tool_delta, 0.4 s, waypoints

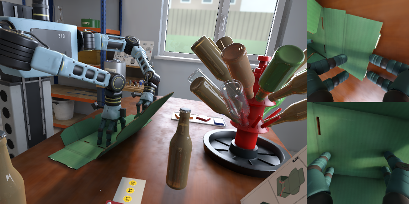R -136 372 733, 0 100 1, 31 -1 95, 107, tips 19 -63 131, 19 61 132, -19 61 131, -19 -62 130. L -27 379 966, -16 85 -50, 22 52 83, 35, tips 19 26 110, 19 -25 110, -19 -25 110, -19 25 109. Base. Camera 1136, 2 29 96, 100 -7 0

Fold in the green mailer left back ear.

R501499512501500500485t501503501i500499500m500499501r500504502 L501493504500513491486t500498500i500503499m500503499r500497499 B500500500
